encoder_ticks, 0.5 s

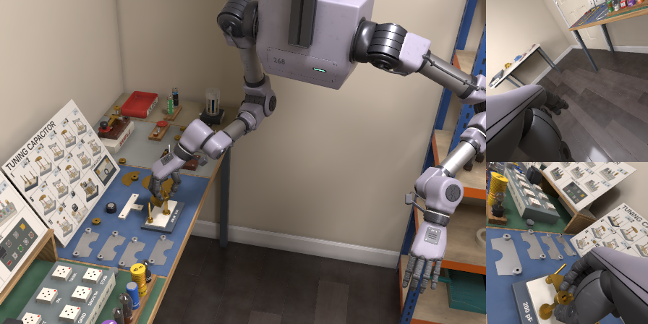R joints -25 -7 117 -32 -62 43, 327 -314 94, 3 -3 -100, 76 -64 5, 19, tips 15 29 124, 22 62 125, 5 62 125, -12 43 56, -28 40 51. L joints -46 62 117 12 -31 51, 328 449 126, 0 0 -100, -100 0 0, 96, tips 15 12 123, 26 -105 124, 5 -106 125, -16 -106 122, -40 -102 103. Torso joints 555. Base. Camera 1492 469 1158, -76 -34 -56, -43 90 4
1768,1970,3384,1680,1344,2536,19,15,29,124,22,62,125,5,62,125,-12,43,56,-28,40,51,1528,2752,3384,2189,1691,2629,96,15,12,123,26,-105,124,5,-106,125,-16,-106,122,-40,-102,103,555,0,0,2048

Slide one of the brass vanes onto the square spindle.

1769,1988,3274,1656,1433,2615,4,16,41,121,21,56,123,5,57,123,-12,42,56,-27,40,51,1528,2751,3384,2190,1690,2627,96,15,12,123,26,-105,124,5,-106,125,-16,-106,122,-40,-102,103,555,0,0,2048
